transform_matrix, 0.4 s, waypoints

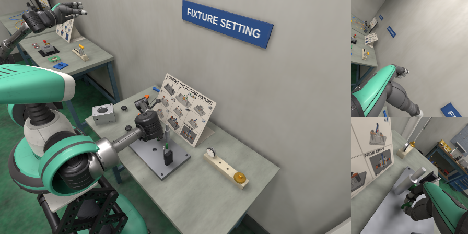R 474 -38 64, 1 1 -100, 0 -100 -1, 6, tips 15 37 125, 24 56 125, 7 60 125, -10 43 56, -22 42 51. L 382 335 693, 96 -25 -10, -25 -97 -4, 96, tips 15 12 123, 21 -106 124, 4 -106 125, -13 -107 122, -28 -104 102. Base. Camera 8 -691 963, 50 53 -68, 73 -68 0
right matrix: 1.000 0.002 0.005 0.474 0.002 -1.000 0.007 -0.038 0.005 -0.007 -1.000 0.064; gripper: 0.006; thumb: 0.015 0.037 0.125; index: 0.024 0.056 0.125; middle: 0.007 0.060 0.125; ring: -0.010 0.043 0.056; little: -0.022 0.042 0.051
left matrix: 0.086 -0.252 0.964 0.382 -0.062 -0.967 -0.247 0.335 0.994 -0.039 -0.099 0.693; gripper: 0.096; thumb: 0.015 0.012 0.123; index: 0.021 -0.106 0.124; middle: 0.004 -0.106 0.125; ring: -0.013 -0.107 0.122; little: -0.028 -0.104 0.102
base: 0.000 0.000 0.000

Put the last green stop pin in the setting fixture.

right matrix: 1.000 0.002 0.006 0.474 0.002 -1.000 0.007 -0.039 0.006 -0.007 -1.000 0.054; gripper: 0.000; thumb: 0.016 0.054 0.118; index: 0.022 0.050 0.122; middle: 0.006 0.048 0.120; ring: -0.011 0.042 0.056
